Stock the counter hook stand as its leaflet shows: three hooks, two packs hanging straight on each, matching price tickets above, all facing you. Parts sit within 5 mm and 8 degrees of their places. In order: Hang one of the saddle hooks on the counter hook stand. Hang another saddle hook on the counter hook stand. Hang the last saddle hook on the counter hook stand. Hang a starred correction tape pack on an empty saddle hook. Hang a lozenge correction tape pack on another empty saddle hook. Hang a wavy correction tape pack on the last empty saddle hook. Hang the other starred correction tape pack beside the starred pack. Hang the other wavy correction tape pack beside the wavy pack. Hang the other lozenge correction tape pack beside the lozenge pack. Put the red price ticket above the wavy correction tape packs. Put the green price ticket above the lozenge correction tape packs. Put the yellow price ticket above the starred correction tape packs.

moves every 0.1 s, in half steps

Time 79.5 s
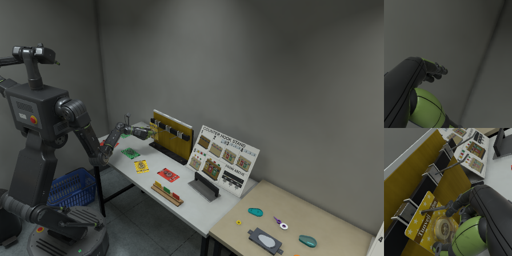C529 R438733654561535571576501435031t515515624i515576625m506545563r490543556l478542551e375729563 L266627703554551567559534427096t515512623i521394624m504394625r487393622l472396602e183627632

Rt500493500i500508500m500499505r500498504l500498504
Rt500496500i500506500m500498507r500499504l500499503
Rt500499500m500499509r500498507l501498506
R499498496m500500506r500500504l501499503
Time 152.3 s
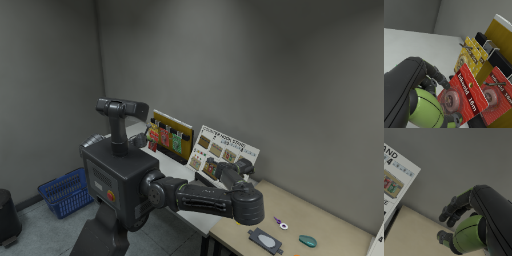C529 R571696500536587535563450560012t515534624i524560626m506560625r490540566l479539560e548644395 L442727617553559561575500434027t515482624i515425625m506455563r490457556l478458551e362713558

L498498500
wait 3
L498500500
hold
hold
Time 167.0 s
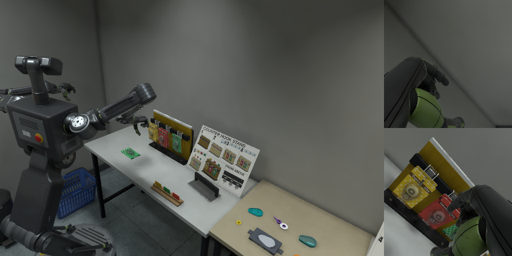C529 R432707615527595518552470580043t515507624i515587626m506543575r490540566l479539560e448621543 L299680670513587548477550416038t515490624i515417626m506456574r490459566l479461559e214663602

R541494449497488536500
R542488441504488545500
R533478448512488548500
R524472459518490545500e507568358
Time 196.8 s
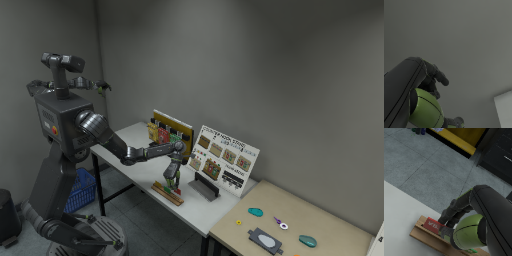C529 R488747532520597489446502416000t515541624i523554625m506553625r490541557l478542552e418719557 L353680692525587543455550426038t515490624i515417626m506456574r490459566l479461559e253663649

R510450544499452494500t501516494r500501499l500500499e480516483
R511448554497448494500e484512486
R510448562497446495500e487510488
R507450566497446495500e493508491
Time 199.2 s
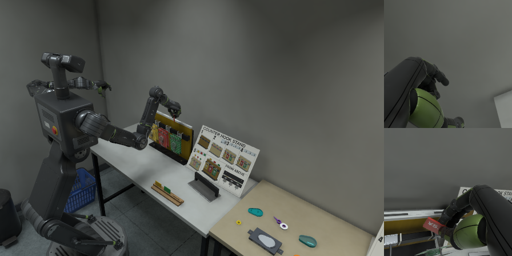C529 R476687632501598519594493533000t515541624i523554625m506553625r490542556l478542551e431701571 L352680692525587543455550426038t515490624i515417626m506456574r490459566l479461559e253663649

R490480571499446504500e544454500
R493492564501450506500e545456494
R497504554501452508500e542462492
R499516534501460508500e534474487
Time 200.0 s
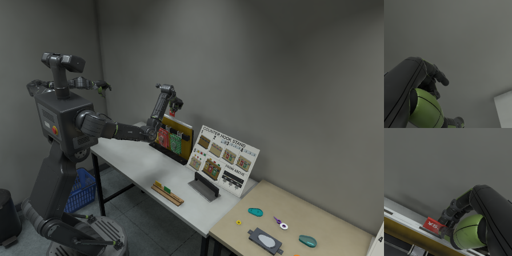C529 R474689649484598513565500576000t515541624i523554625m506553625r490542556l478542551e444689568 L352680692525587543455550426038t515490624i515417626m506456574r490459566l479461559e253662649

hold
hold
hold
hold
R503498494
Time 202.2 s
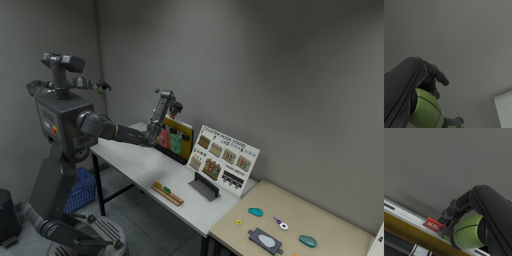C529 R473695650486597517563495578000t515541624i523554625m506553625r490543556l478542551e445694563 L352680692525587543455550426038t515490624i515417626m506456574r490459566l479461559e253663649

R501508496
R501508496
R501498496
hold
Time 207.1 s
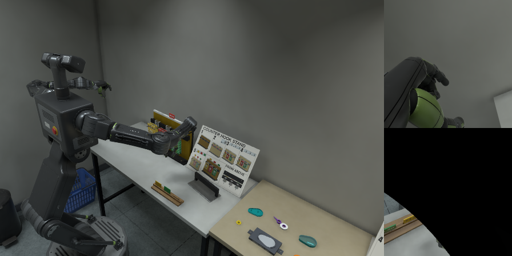C529 R476723566498596473400499500020t515530624i523565625m506565625r490540566l478539559e468671518 L353680692525587543455550426038t515490624i515417626m506456574r490459566l479461559e253663649

R492548428502446502500e502478470
R491550430502446502500e500490472
R493550432504444503500e496502469
R493552436504444503500e494508469
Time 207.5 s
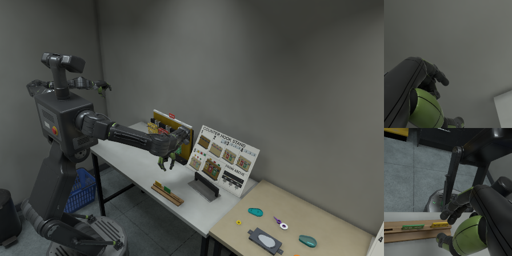C529 R475734551508597477409497459020t515530624i523565625m506565625r490540566l478539559e468669511 L353680692525587543455550426038t515490624i515417626m506456574r490459566l479461559e253663649

R491552444504446501500
R491554450504450501500
R493548461506454501500
R495540475506462499500
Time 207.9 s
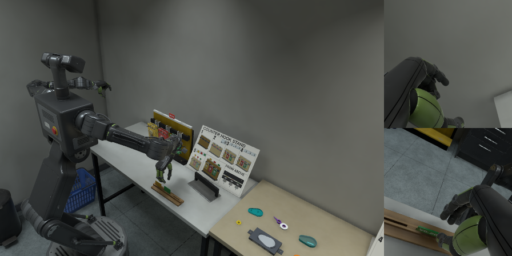C529 R474746541515598485430499428020t515530624i523565625m506565625r490540566l478539559e466670504 L353680692525587543455550426038t515490624i515417626m506456574r490459566l479461559e253663649

R496526487504476499500
R499510496500490500500
hold
R498498500500500500500
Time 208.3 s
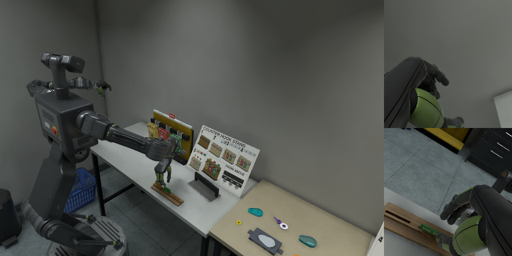C529 R474749541516598487436500423020t515530624i523565625m506565625r490540566l478539559e466671504 L353680692525587543455550426038t515490624i515417626m506456574r490459566l479461559e253663649

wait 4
R498498500
hold
hold
R498498500
hold
hold
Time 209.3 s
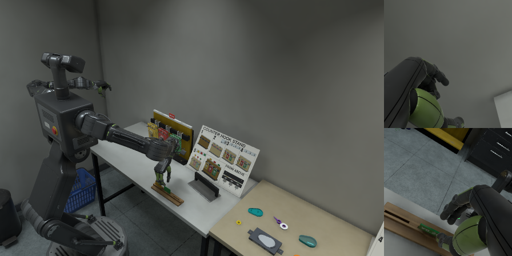C529 R473749541516598487436500423020t515530624i523565625m506565625r490540566l478539559e466671504 L353680692525587543455550426038t515490624i515417626m506456574r490459566l479461559e253663649

R504510499
R508522499
R506526499
R502524498
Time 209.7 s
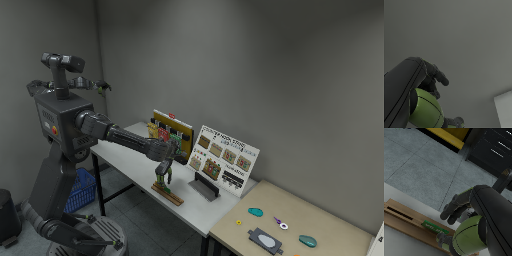C529 R475753541516598487436500423020t515530624i523565625m506565625r490540566l478539559e466673505 L353680692525587543455550426038t515490624i515417626m506456574r490459566l479461559e253663649

R498522498
R498520498
R498512498
hold
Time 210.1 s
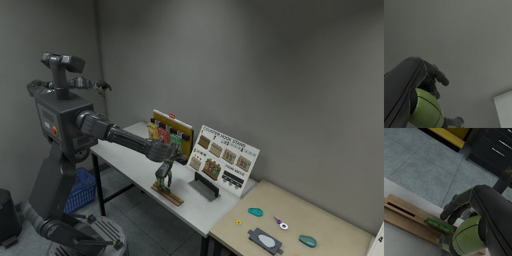C529 R475757541516598487436500423020t515530624i523565625m506565625r490540566l478539559e466675507 L353680692525587543455550426038t515490624i515417626m506456574r490459566l479461559e253663649

hold
Rt500504500i500496500m500496500
hold
Ri500495500m500496500
Rt500503500i500495500m500496500
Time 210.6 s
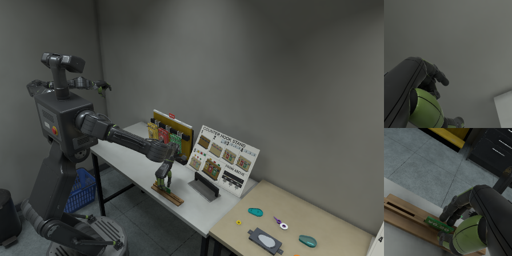C529 R475757541516598487436500423013t515533624i523561625m506561625r490540566l478539559e466675507 L353680692525587543455550426038t515490624i515417626m506456574r490459566l479461559e253663649

Rt500503500i500495500m500496500
Rt500503500i500495500m500496500
Rt500503500i500495500m500495500
Rt500503500i500495500m500495500
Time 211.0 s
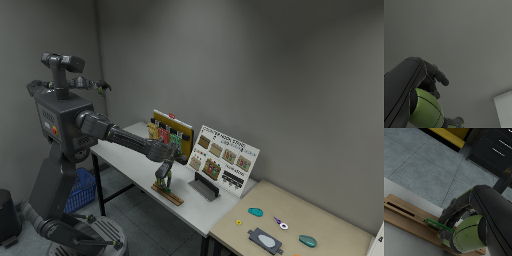C529 R475757541516598487436500423005t515536624i523556626m506557625r490540566l478539559e466675507 L353680692525587543455550426038t515490624i515417626m506456574r490459566l479461559e253663649

Rt500503500i500500499m500495500
Rt500504500m500496500
Rt500504499i500497499m500498499
Rt501510496i499493499m499495497r500500497l501501498
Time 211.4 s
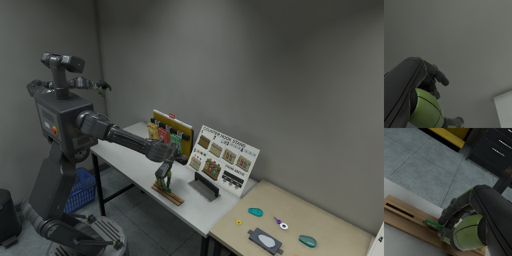C529 R475757541516598487436500423001t515538625i524554625m507554626r490540566l478539559e466675507 L353680692525587543455550426038t515490624i515417626m506456574r490459566l479461559e253663649

Rt502516493i498490497m499492495
Rl501501497
Rt502516494i498491497r500500497l501500498
Rl501500498
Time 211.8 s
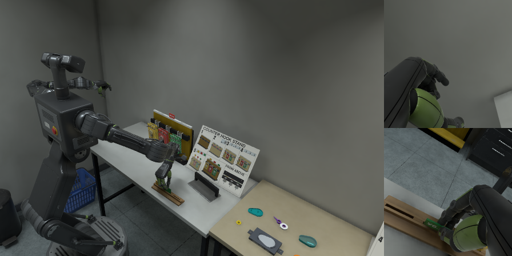C529 R475757541516598487436500423000t515539623i523552625m506553625r490540563l479540556e466675507 L353680692525587543455550426038t515490624i515417626m506456574r490459566l479461559e253663649

Rr500500497l500500498
Rr500500497l500500498
R500488500
R500474500r500501497l500501498
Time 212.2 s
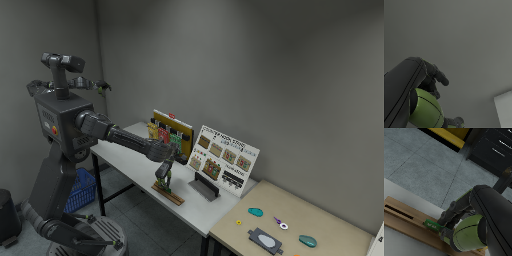C529 R475756541516598487436500423000t515539624i524552626m506553625r490540559l479540554e466675506 L353680692525587543455550426038t515490624i515417626m506456574r490459566l479461559e253663649

R500468498500504500500
R500470498500506500500
R500472502498516498500r500501499l500501498
R501472506497530494500
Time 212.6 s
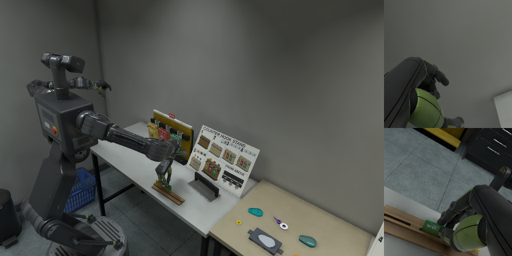C529 R475750541516598485431500427000t515539624i524552626m506553625r490541557l478541552e466672505 L353680692525587543455550426038t515490624i515417626m506456574r490459566l479461559e253663649

R506470513495542491500
R509464521495550491500r500501499e505488511
R510460530497552490500
R511460536497552490500
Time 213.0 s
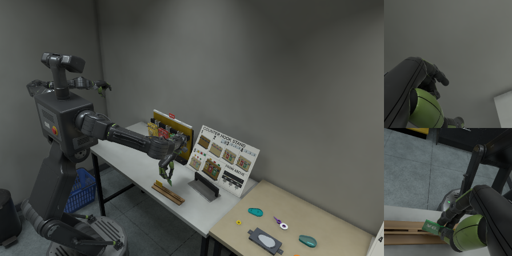C529 R477742546516596477410504456000t515539624i524552626m506553625r490542556l478542551e467670507 L353680692525587543455550426038t515490624i515417626m506456574r490459566l479461559e253663649

R511460540499554492500
R512458542501554490500
R512456546501554490500
R512456548503554490500
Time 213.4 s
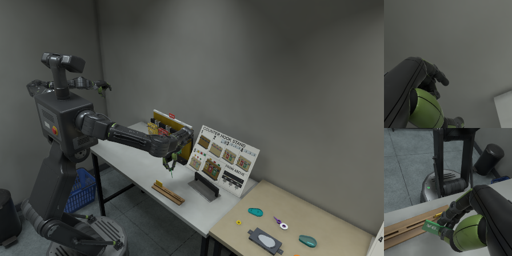C529 R479733555511595471401511497000t515539624i524552626m506553625r490542556l478542551e468669510 L353680692525587543455550426038t515490624i515417626m506456574r490459566l479461559e253663649

R511456552505552491500
R511454554505552491500
R509454556505554493500e503482506
R508454558505554493500t502515495i498491496m499493497r499501500
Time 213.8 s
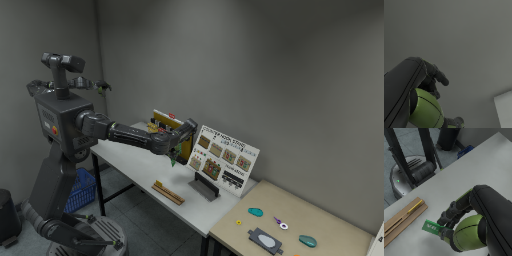C529 R482724568505595470409516537000t515539624i524552626m506553625r490542556l478542551e468666511 L353680692525587543455550426038t515490624i515417626m506456574r490459566l479461559e253663649

R510452558507554491500
R508450560507554491500
R508450562507554493500
R507450564509552493500
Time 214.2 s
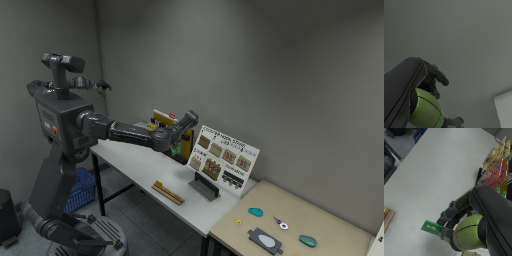C529 R484713582499597474433519572000t515539624i524551625m506553625r489543556l478542551e469663513 L353680692525587543455550426038t515490624i515417626m506456574r490459566l479461559e253663649

R507450564509552493500
R507450566509554493500
R507450566511554493500e503482510
R509450566511554495500e502480514
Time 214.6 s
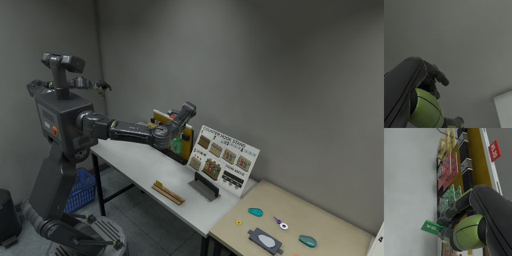C529 R486703597495598482468516593000t515539624i524551625m506553625r489543556l478542551e470660515 L353680692525587543455550426038t515490624i515417626m506456574r490459566l479461559e253663649

R511452564510554497500e503482523
R511452564510554497500e502484527
R511454564510552497500e502484531
R513458564510552499500e500482530
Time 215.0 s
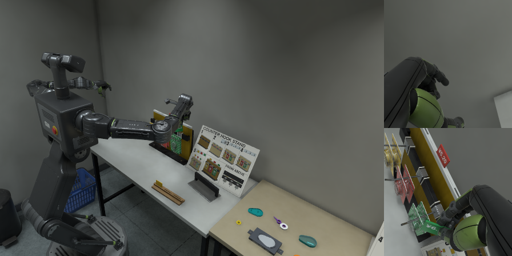C529 R489692612491599492508509599000t515539624i524551625m506553625r489543556l478542551e470656521 L353680692525587543455550426038t515490624i515417626m506456574r490459566l479461559e253663649

R516464561510554501500
R516466557512554504500i497490496
R518480549513552506500
R517492541513548508500
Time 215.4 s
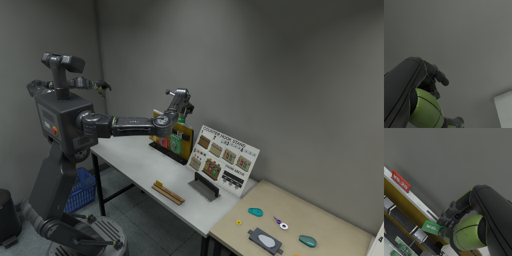C529 R492686626488599505547502588000t515539624i524551625m506553625r489543556l478542551e470653529 L353680692525587543455550426038t515490624i515417626m506456574r490459566l479461559e253663649

R513506526511540510500
R508516513509530509500
R504514503505516505500
hold
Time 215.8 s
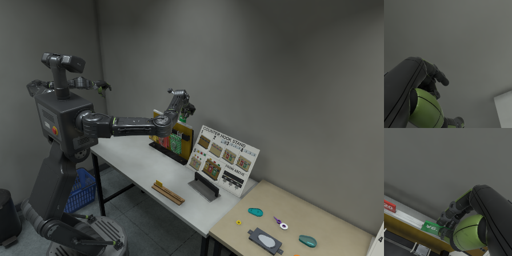C529 R494689631484598514566500575000t515539624i524551625m506553625r489543556l478542551e469654531 L353680692525587543455550426038t515490624i515417626m506456574r490459566l479461559e253663649

hold
hold
R498498498498500500500
R502502498495504505500
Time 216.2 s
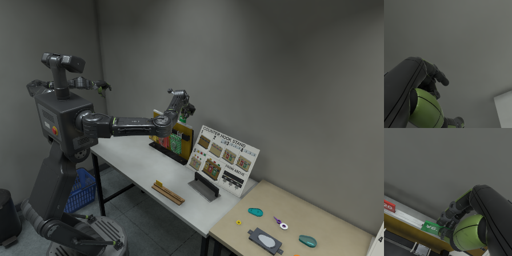C529 R494689630484598513566501575000t515539624i524551625m506553625r489543556l478542551e469654531 L353680692525587543455550426038t515490624i515417626m506456574r490459566l479461559e253663649

R508504501490506513500
R510504503488506516500
R507502505488506514500
R504504503493504509500
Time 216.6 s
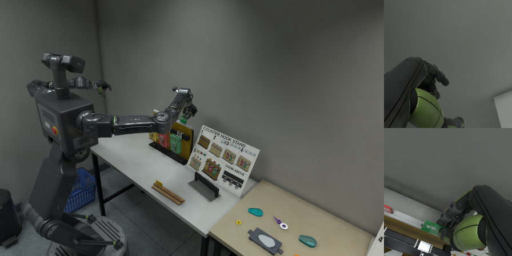C529 R496690631473596506569515571000t515539624i524551625m506553625r489543556l478542551e468653538 L353680692525587543455550426038t515490624i515417626m506456574r490459566l479461559e253663649

R500506498
R501508496
R501506496
R498506498
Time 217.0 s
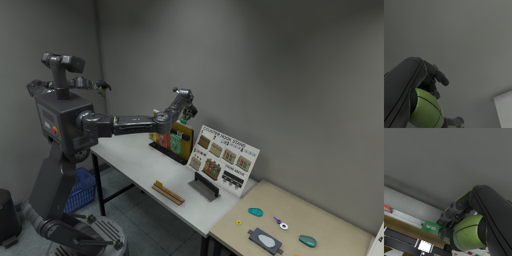C529 R496692631473596506569515571000t515539624i524551625m506553625r489543556l478542551e468654539 L353680692525587543455550426038t515490624i515417626m506456574r490459566l479461559e253663649

R498506498i496490495
R500498498
hold
hold
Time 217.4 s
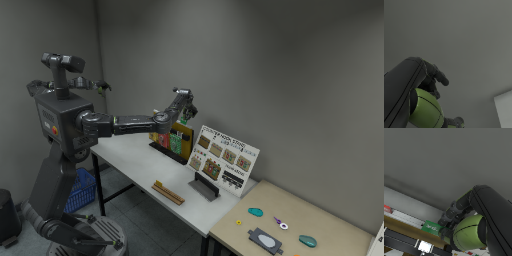C529 R496692631473596506569515571000t515539624i523551625m506553625r489543556l478542551e468654539 L353680692525587543455550426038t515490624i515417626m506456574r490459566l479461559e253663649

hold
hold
hold
hold
hold
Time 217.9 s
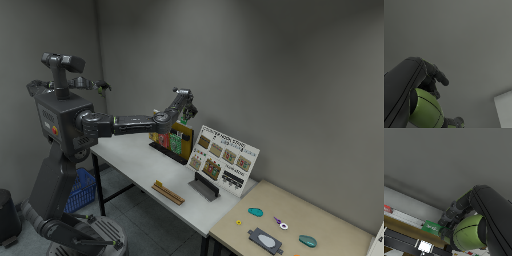C529 R496692631473596506569515571000t515539624i523551625m506553625r489543556l478542551e468654539 L353680692525587543455550426038t515490624i515417626m506456574r490459566l479461559e253663649

R499500496
hold
hold
R500502498
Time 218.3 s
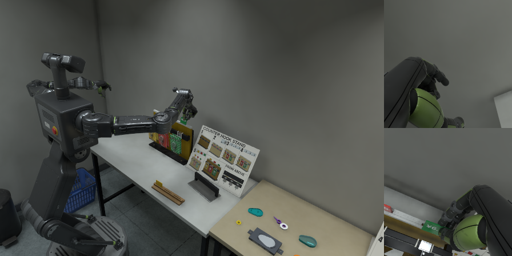C529 R496692631473596506569515571000t515539624i523551625m506553625r489543556l478542551e468654538 L352680692525587543455550426038t515490624i515417626m506456574r490459566l479461559e253663649

R501500496
R501498496
R499498496
R499496496
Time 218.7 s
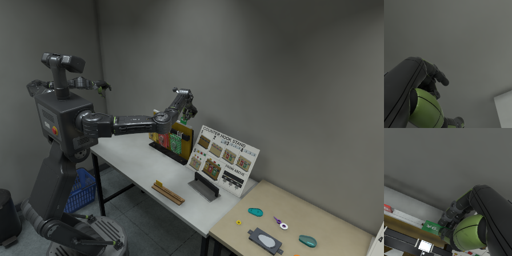C529 R496692631473596506569515571000t515539624i523551625m506553625r489543556l478542551e468654538 L353680692525587543455550426038t515490624i515417626m506456574r490459566l479461559e253663649

R498494498
R496496499
hold
R498500498
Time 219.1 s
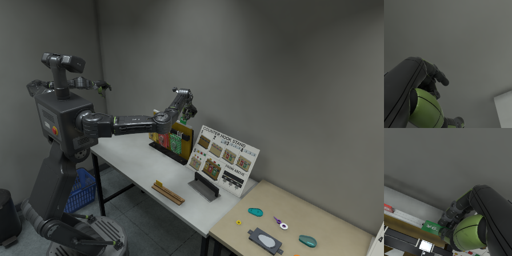C529 R496692631473596506569515571000t514539624i523551625m506553625r489543556l478542551e468654538 L353680692525587543455550426038t515490624i515417626m506456574r490459566l479461559e253663649

R500500498
R500500498
R498502498
hold
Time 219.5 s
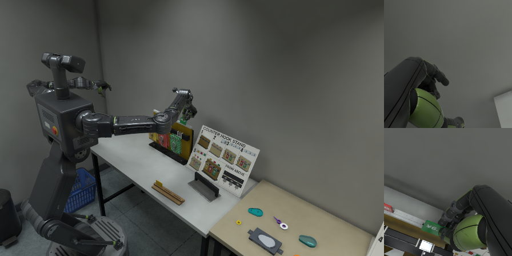C529 R495692631473596506569515571000t514539624i523551625m506553625r489543556l478542551e468654538 L353680692525587543455550426038t515490624i515417626m506456574r490459566l479461559e253663649

R500500498
R502500498
R500502498
hold
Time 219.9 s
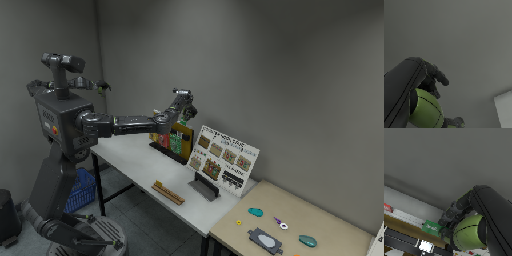C529 R496693631473596506569515571000t515539624i523551625m506553625r489543556l478542551e468655539 L353680692525587543455550426038t515490624i515417626m506456574r490459566l479461559e253663649

R498500498
R500500498
R500500498
R498500498
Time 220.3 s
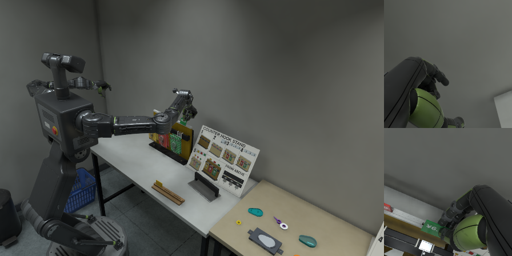C529 R496693631473596506569515571000t515539624i523551625m506553625r489543556l478542551e468655539 L353680692525587543455550426038t515490624i515417626m506456574r490459566l479461559e253663649

R498502498
hold
R500500498t502514495m500494497
R500500498
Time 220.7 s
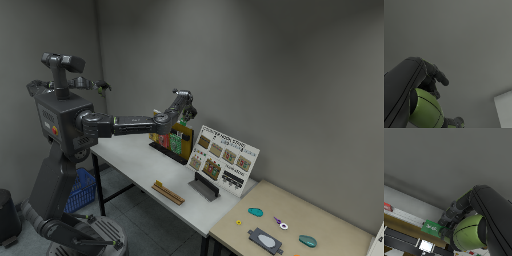C529 R496694631473596506569515571000t515539624i523551625m506553625r489543556l478542551e468655538 L353680692525587543455550426038t515490624i515417626m506456574r490459566l479461559e253663649

hold
R498500498
R498502498500502502500
R500502498
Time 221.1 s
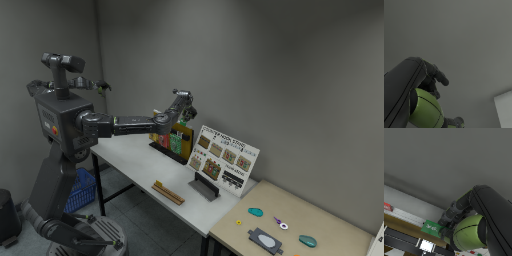C529 R496695631472596506569516570000t515539624i523551625m506553625r489543556l478542551e468655538 L353680692525587543455550426038t515490624i515417626m506456574r490459566l479461559e253663649

R500502498498500500500
hold
R498500498
R498500498
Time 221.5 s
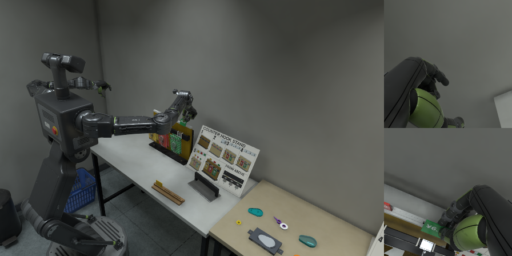C529 R496695631472596505569517570000t515539624i523551625m506553625r489543556l478542551e468655539 L353680692525587543455550426038t515490624i515417626m506456574r490459566l479461559e253663649

R500502498
R500502498
hold
R498500498500500502500
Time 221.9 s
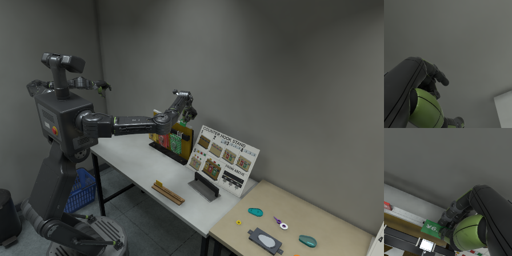C529 R496696631472596505569517570000t515539624i523551625m506552625r489543556l478542551e468656539 L353680692525587543455550426038t515490624i515417626m506456574r490459566l479461559e253663649

R498502498
hold
R500502498
R500502498500502500500
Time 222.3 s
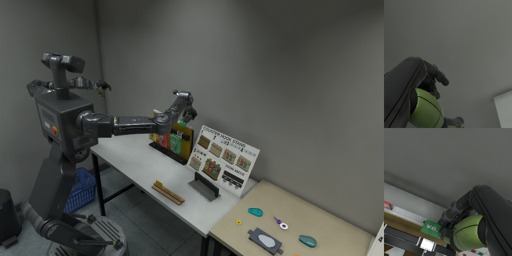C529 R496696631471596504569518570000t515539624i523551625m506552625r489543556l478542551e468656539 L353680692525587543455550426038t515490624i515417626m506456574r490459566l479461559e253663649

R498502498
hold
R500502498
R500502498498500500500
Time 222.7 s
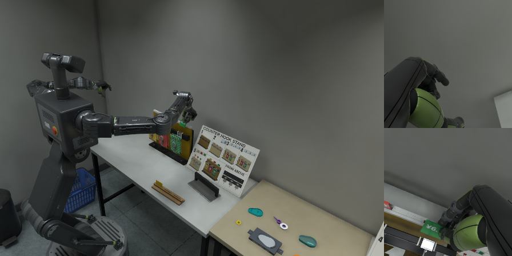C529 R495697631471596504570518569000t515539624i523551625m506552625r489543556l478542551e468656539 L353680692525587543455550426038t515490624i515417626m506456574r490459566l479461559e253663649

hold
R498502498
R500502498500500502500
R501502496
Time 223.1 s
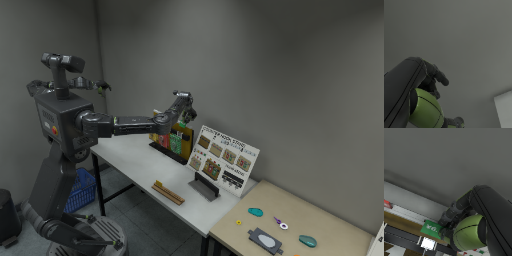C529 R495697631470595503570519569000t515539624i523551625m506552625r489543556l478542551e468656540 L352680692525587543455550426038t515490624i515417626m506456574r490459566l479461559e253663649

hold
R500502498
R498502498
R498502498
